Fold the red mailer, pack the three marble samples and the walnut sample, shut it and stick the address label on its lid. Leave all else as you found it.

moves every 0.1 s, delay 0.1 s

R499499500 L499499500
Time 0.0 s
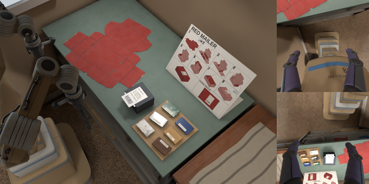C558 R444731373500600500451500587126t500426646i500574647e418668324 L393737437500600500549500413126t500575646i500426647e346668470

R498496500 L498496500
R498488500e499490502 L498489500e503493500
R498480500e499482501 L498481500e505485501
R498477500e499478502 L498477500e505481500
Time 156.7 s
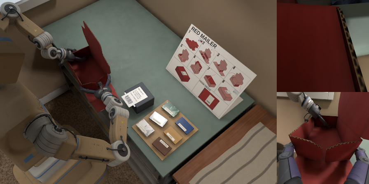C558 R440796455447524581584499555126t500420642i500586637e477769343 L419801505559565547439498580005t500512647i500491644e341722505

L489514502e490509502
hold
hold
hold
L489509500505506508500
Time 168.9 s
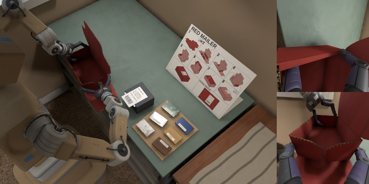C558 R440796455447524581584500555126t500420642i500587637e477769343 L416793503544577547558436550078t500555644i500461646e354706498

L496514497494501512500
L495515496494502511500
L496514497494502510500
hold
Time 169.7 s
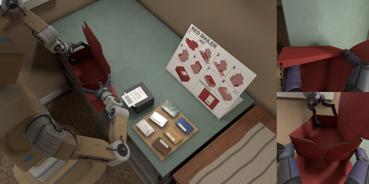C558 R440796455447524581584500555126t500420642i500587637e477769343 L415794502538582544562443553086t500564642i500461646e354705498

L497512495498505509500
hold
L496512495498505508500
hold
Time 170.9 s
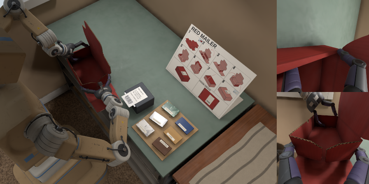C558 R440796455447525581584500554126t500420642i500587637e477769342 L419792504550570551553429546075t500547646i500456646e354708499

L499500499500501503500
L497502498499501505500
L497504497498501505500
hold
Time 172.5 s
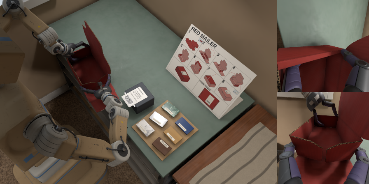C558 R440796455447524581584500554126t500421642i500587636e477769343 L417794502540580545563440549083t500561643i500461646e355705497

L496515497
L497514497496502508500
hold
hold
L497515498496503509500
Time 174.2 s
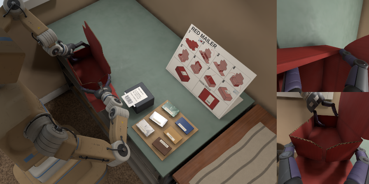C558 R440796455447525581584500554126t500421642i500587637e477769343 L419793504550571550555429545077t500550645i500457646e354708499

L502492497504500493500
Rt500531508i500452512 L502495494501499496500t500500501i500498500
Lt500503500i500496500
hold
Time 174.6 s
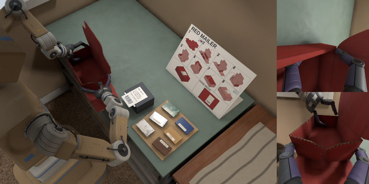C558 R440796455447524581584500555126t500420642i500587637e477769342 L420791503554565553549424543073t500545646i500456646e356709498

hold
Li500499500
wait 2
Rt500515505i500476509
Rt500501500i500500501
Rt500501500
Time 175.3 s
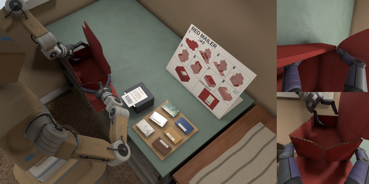C558 R440796455447524581584500555126t500420642i500587637e477769343 L420791503554565553549424543076t500547646i500454646e356709498

hold
Rt500499501i500500501
Rt500506504i500490506
Rt500515506i500477510
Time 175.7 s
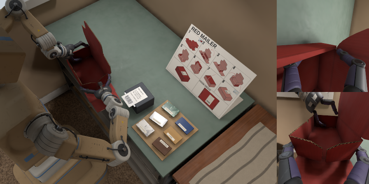C558 R440796455447524581584500555126t500418641i500591635e477769343 L420791503554565553549424543076t500547646i500454646e356709498

Rt500524508i500466513
Rt500519506i500474510
Rt500508504i500488506
Rt500499500i500501500
Rt500498499i500502499
hold
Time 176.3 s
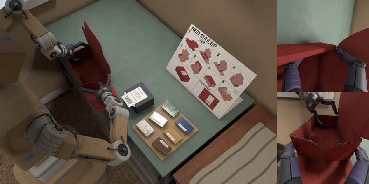C558 R440796455447524581584500555126t500418642i500591635e477769343 L420791503554565553549424543076t500547646i500454646e356709498

hold
hold
Ri500498501
hold
Rt500502501 L498499501501500500500
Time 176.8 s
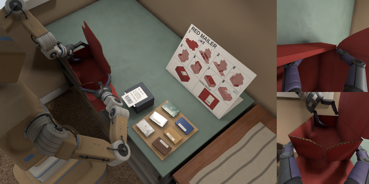C558 R440796455447524581584500555126t500417641i500592635e477769343 L420791503554565553549424543076t500547646i500454646e356709498

L497500502
Ri500498502 L496501502500501501500
Ri500497502 L496500502500502503500
Rt500502501
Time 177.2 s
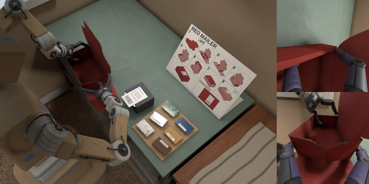C558 R440796455447524581584500555126t500417641i500592635e477769343 L419791504554566553550425542076t500547646i500454646e354709499

hold
Rt500503502
Ri500497502
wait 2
L498500500498498500500
L498501501497497500500i500499501
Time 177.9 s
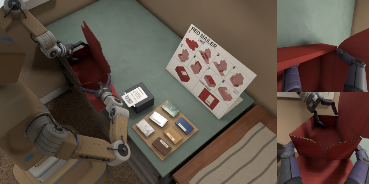C558 R440796455447524581584500555126t500417642i500591635e477769343 L419791504553566552552425542076t500547646i500454646e354708499

Rt500503501 L498501500497499503500
Ri500496502 L498502499497501505500
L497501500499502506500e501494498
L497501501502504505500
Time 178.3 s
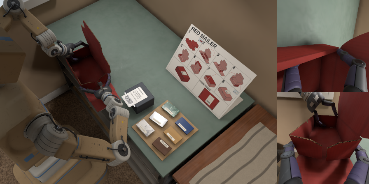C558 R440796455447524581584500555126t500418641i500591635e477769343 L419792504550571550553429546078t500548646i500454647e353708499

L498500501502503504500t500497501
L498500500500501502500i500499499
Lt500496501
Lt500495501
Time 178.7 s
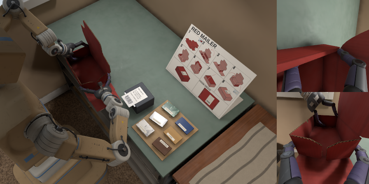C558 R440796455447524581584500555126t500418641i500590635e477769343 L418792504548572550558431543079t500549646i500454647e354706499

hold
Lt500495500
L499501500500500500500t500494500
L499499500501500498500
L499497500502499496500
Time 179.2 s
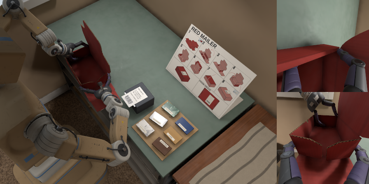C558 R440796455447524581584500555126t500418641i500590635e477769343 L418792504549571550557430543079t500548646i500453647e353706499

L499498501500498497500t500495500i500501500
L498500500
L497503500497500503500i500502500
L497505499497500506500i500502500
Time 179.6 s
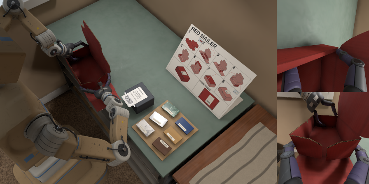C558 R440796455447524581584500555126t500418641i500590635e477769343 L418792505551570551555428544077t500546646i500453646e353707499

L497505499499501506500t500496500
L497505500500503505500i500501500
Lt500493500
Lt500492500
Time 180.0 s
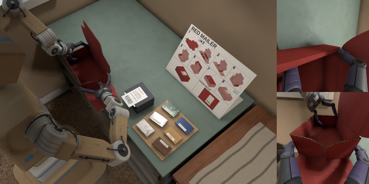C558 R440796455447524581584500555126t500418641i500590636e477769343 L418793504548572549559432543078t500550646i500455646e353707499

Lt500491500i500499500
Lt500490500
Lt500490501
Lt500490501
L497502501499500501500t500489501i500498500
L498500502501499498500
Ri500498501 L499497502502499495500t500489500
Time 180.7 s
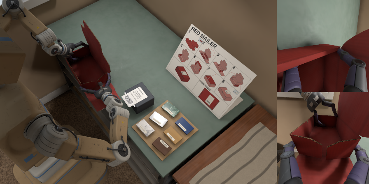C558 R440796455447524581584500555126t500419642i500590636e477769343 L418793505549571550559431542073t500543646i500454646e353707499

Ri500498501 L501494500503499493500
Rt500495497i500500501 L501494499503498492500t500504500
Rt500493496i500499502 L500496499500498495500t500508500
Rt500493495i500499501 L499498500497498499500
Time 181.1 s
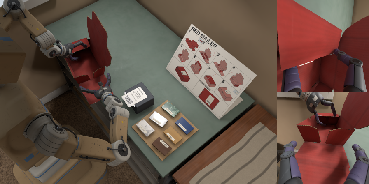C558 R440796455447524581584500555126t500418641i500589637e477769343 L419791505554565553551424541071t500541646i500453646e353708499

Rt500495497i500499501 L498500500497498502500
L498502499497499504500t500502500i500501500
L498504498497501506500
L498505498497501507500
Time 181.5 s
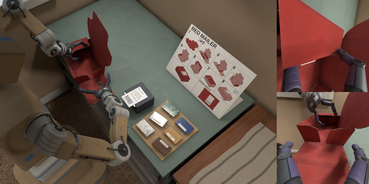C558 R440796455447524581584500555126t500411637i500588638e477769343 L418792505551570551553428545078t500548646i500454646e352708500

L498503499498501505500t500498500
hold
Lt500495500
hold
Lt500494501
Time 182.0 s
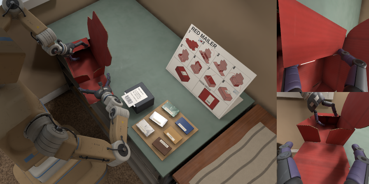C558 R440796455447524581584500555126t500411637i500588638e477769343 L418793505548573549557432545079t500550646i500454646e353707499

Lt500494501
Rt500495496i500506496 Lt500493501
Rt500487489i500515490
Rt500488490i500514491 Lt500493500
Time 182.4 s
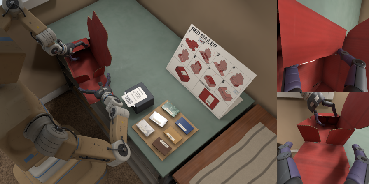C558 R440796455447524581584500555126t500409635i500590636e477769343 L418793505548573549557432545079t500549646i500454646e353707499

Lt500492500
hold
L498502500
R498499500500501500500 Lt500492500
R496499502500507500500
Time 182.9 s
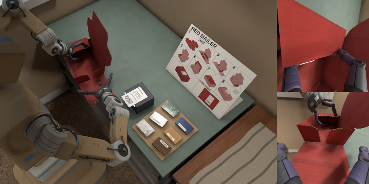C558 R440796455447524581584500555126t500398627i500603629e477769343 L418793505548573549557432545078t500548646i500454646e353707499

R493500504500512500500
R492500508500509500500 Lt500492500
R492500512 Lt500491501
R492499514
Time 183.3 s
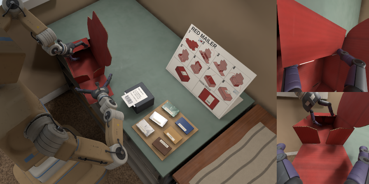C558 R438797457457524587589500545126t500398627i500603628e474773341 L418793505548573549557432545077t500548646i500454646e353707499

R492499514
R490499516
R489499518
R491498516
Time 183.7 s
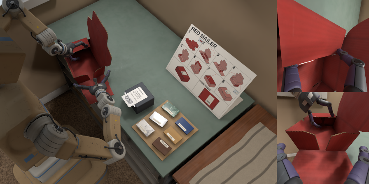C558 R435797464457524587590501544126t500398627i500603628e471775348 L418793505548573549557431545077t500547647i500454646e353707499

R493498512
R495498507 Lt500491499
hold
hold
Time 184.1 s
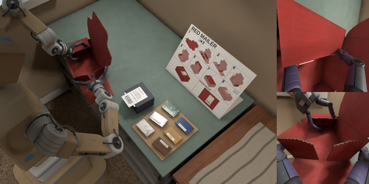C558 R432797470457524587590501544126t500398627i500603628e469775353 L418793505548573549557431545076t500547646i500454646e353707499

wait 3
R499499500
hold
R499499500
hold
hold
Rt500512510i500486509 L500496499t500497500i500512500
L503488497t500499500
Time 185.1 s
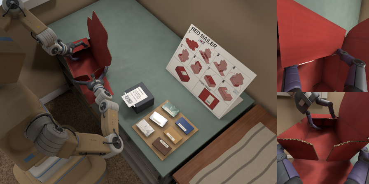C558 R432797470457524587590501544126t500399627i500602629e469775353 L418793505548573549557432545076t500546646i500454646e353707499

Rt500508507i500497502 L506476495t500501500i500512500
Rt500506503i500489507 L507465493t500495500i500504500e503475491
Rt500515507i500471514 L504459495t500482498i500518496e498471491
R500498499t500525510i500453517 L501456497t500490500i500504500e491471493
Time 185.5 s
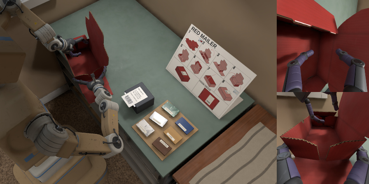C558 R432797470457524587590501544126t500408634i500594635e469775353 L421781503547573549558432546060t500543646i500466646e354700497

Rt500523509 L497456500t500494500i500510499e486473495
R499499499t500533511i500453508 L494460503497498500500t500484497i500521494e482477497
L491477504486491501500t500498501i500496501
L490494505474484502500t500501501
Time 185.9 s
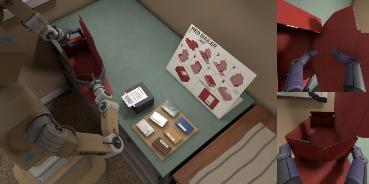C558 R432797470457524587590500544126t500415638i500580642e469775353 L419765504546576547556435551025t500526644i500484643e347688495

R500498499t500533511 L490502505469481502500
L490503505467480502500
R500498499 L490503505467481502500
L490503504470483501500
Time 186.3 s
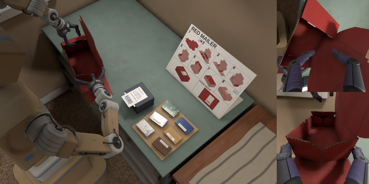C558 R432797470457525587590501544126t500415639i500581641e469775353 L415766505533592518537469588044t500531646i500470647e340690499

L494501502481489500500
Rt500531510i500455509 L497499500
Rt500529510i500457509
Rt500528509i500459509
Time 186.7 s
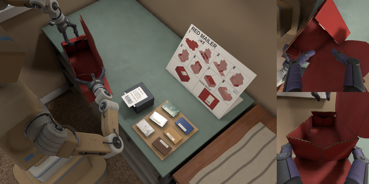C558 R432796470457525587590501544126t500416639i500581641e469775353 L413767506532595500525491596044t500531646i500470647e336694501

Rt500526509i500462509
Rt500525509i500464509
R502499496t500524509i500465509 L496500501494495501500
R505499490501498499500i500464509 L489500506482485502500
R508498484500496500500t500526509i500463509 L483500509474478502500
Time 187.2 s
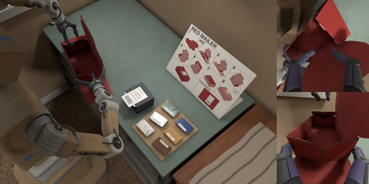C558 R432797469457525587590501544126t500415639i500582640e469775352 L412767506531595498522495597044t500531646i500470647e336695501

R511498480500495500500t500528509i500461509 L482499509473477501500
R513499478500494500500t500531510i500456509 L482500509472476501500
R513499477500493500500t500532510i500454509e515488488 L482501508472476502500e494512504
R513498479501494500500i500453509e513488489 L482501509472476502500e493511504
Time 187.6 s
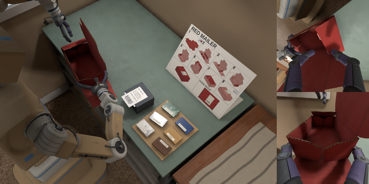C558 R437796461451525584586501550126t500416639i500581640e474772346 L405767510534589471488534593045t500531646i500470647e332701505

R510499482501495500500 L481500509472476502500
R506499488 L487512506472483499500
Rt500531510i500454509 L498532503473495494500
Rt500530509i500455509 L504538501479502492500
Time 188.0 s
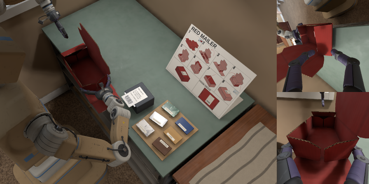C558 R441796453445524580583500556126t500416639i500581640e478769341 L398771514547569446462572558045t500531646i500470647e333712506

R501499499500499500500t500529509i500457509 L505530500486503493500
Rt500528509i500458509 L502516497492502495500
Rt500527509i500459509 L499507496
R499498499t500526509i500460509
